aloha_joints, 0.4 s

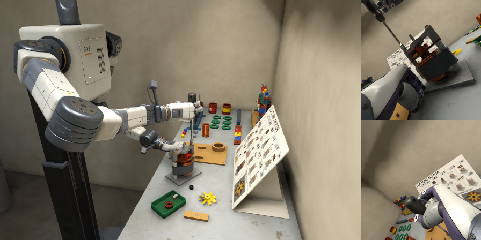R joints 71 39 -106 119 145 43 10, 493 58 318, 14 98 -16, 99 -14 2, 25, tips 16 24 124, 24 64 126, 6 64 125, -10 43 56, -22 41 51. L joints -21 -4 -10 95 -12 2 4, 465 90 17, 63 -11 -77, -76 13 -64, 0, tips 21 -44 80, 17 -48 125, 6 -44 74, -10 -41 66, -22 -39 60. Torso joints 905. Base. Camera 668 -846 644, -22 89 -39, 97 24 -1
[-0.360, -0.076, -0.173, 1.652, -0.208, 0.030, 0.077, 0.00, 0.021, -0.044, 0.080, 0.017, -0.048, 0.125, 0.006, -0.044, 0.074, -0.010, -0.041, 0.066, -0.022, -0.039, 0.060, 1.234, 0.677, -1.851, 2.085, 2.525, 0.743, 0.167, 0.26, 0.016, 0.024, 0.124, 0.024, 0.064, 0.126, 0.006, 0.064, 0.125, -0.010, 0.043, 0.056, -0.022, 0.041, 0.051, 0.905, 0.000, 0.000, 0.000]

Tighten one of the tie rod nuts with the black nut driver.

[-0.349, -0.074, -0.166, 1.613, -0.208, 0.025, 0.076, 0.00, 0.021, -0.044, 0.080, 0.022, -0.030, 0.117, 0.006, -0.044, 0.074, -0.010, -0.041, 0.066, -0.022, -0.039, 0.059, 1.169, 0.585, -1.836, 2.128, 2.609, 1.078, 0.055, 0.11, 0.017, 0.067, 0.104, 0.021, 0.043, 0.118, 0.005, 0.042, 0.114, -0.010, 0.044, 0.056, -0.021, 0.041, 0.051, 0.904, 0.000, 0.000, 0.000]
